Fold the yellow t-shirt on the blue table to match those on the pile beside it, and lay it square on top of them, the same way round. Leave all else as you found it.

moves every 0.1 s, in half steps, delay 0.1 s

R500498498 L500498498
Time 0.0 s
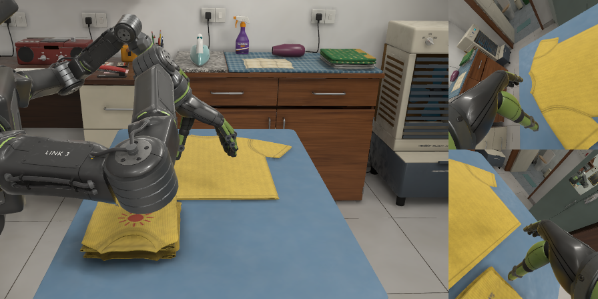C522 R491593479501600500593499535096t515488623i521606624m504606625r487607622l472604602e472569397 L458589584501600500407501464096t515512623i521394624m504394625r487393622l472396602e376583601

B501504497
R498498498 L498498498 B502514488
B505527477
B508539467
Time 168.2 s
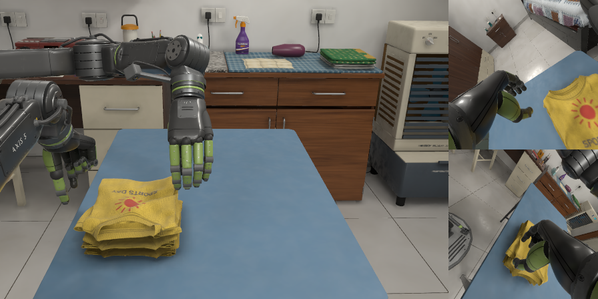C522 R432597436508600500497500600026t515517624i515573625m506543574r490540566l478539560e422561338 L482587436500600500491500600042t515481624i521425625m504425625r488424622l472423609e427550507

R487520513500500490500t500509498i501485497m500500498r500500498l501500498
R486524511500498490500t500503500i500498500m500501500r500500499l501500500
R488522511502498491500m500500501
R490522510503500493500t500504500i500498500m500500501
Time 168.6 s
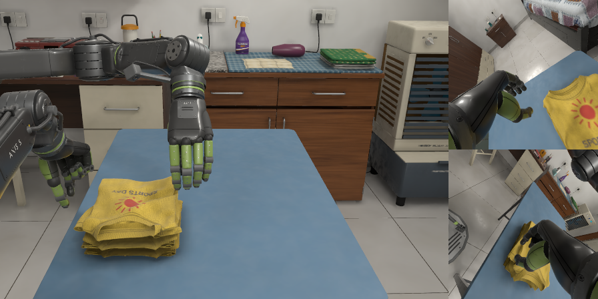C522 R429601439516599500496500600014t515525623i516563624m506543573r490540565l479539559e422563340 L482586436500600500491500600042t515481624i521425625m504425625r488424622l472423609e427550507

R490524510501500494500t500500501i499502500r500500501
R490526510499498494500
R492526510499498494500
R492526508501500496500
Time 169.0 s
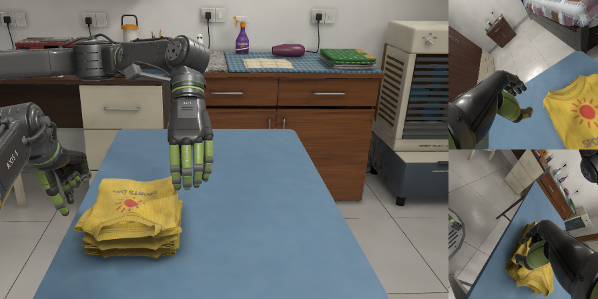C522 R428607441520598501495500600015t515525625i515567625m506543574r490540566l479539560e422567342 L482586436500600500491500600042t515481624i521425625m504425625r488424622l472423609e427550507

R493524506501500496500
R495522505501500496500
R495522505499500496500
R495520505499498496500
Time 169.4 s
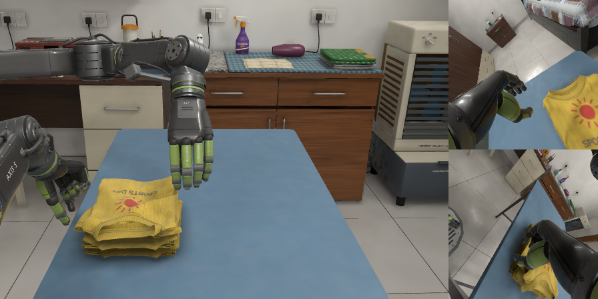C522 R427613442523597501495500600017t515524625i515569625m506543574r490540566l479539560e422571343 L482586436500600500491500600042t515481624i521425625m504425625r488424622l472423609e427550507

R497516505
R497512503502500498500
R497506503
hold
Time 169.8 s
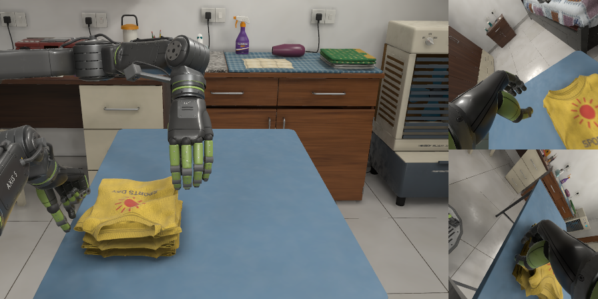C522 R427617443525597502494500600017t515524625i515569625m506543574r490540566l479539560e422574343 L482586436500600500491500600042t515481624i521425625m504425625r488424622l472423609e427550507

R498498500
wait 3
R500498500
R502496502
R506496501
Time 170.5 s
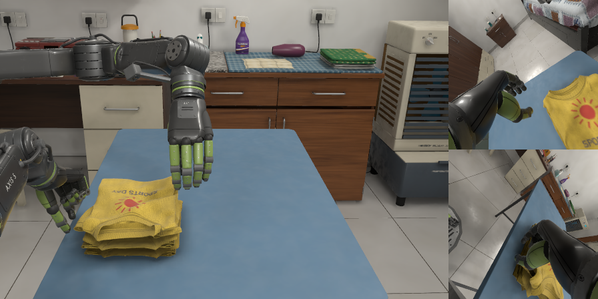C522 R427617443526597502494500600017t515524625i515569625m506543574r490540566l479539560e421574343 L482586436500600500491500600042t515481624i521425625m504425625r488424622l472423609e427550507

R506496501
R508496500
R509498502
R511498502
